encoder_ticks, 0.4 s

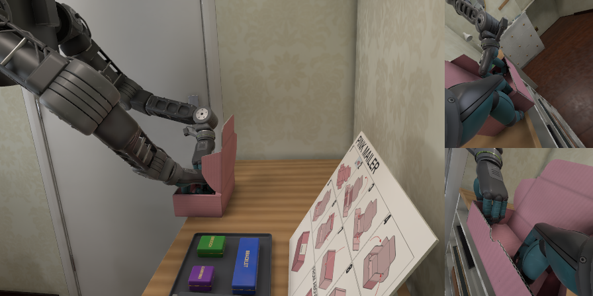R joints 60 26 -118 94 -14 -47 111, 459 2 834, 20 18 -96, 89 38 26, 0, tips 21 44 80, 17 50 125, 6 44 75, -10 40 66. L joints 22 33 -43 82 78 -66 -88, 457 144 837, 11 -6 -99, 23 97 -3, 3, tips 12 -39 122, 17 -57 124, 5 -57 124, -13 -58 120. Torso joints 659. Base. Camera 535 -976 1283, -1 96 -28, 100 -1 -7
2731,2339,703,3119,1885,1512,3310,0,21,44,80,17,50,125,6,44,75,-10,40,66,2295,2421,1562,2977,2936,1297,1046,3,12,-39,122,17,-57,124,5,-57,124,-13,-58,120,659,0,0,2048

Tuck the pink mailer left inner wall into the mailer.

2723,2330,700,3101,1888,1517,3311,0,22,45,81,15,63,127,6,44,75,-10,40,66,2295,2421,1562,2977,2934,1298,1048,8,12,-37,123,17,-59,124,4,-60,124,-13,-61,120,658,0,0,2048
